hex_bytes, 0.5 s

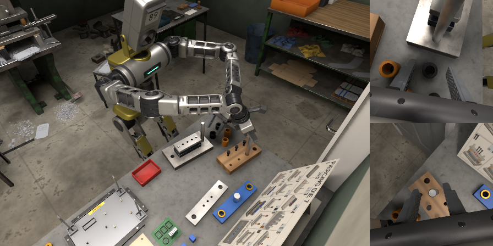R 257 754 646, 49 87 7, 14 0 -99, 42. L 114 875 781, -42 85 -32, -61 0 79, 56. Base. Camera 935, -2 73 69, 100 3 0

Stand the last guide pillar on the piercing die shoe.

76D7F78F68008008009E78008008008008008007CC800800800
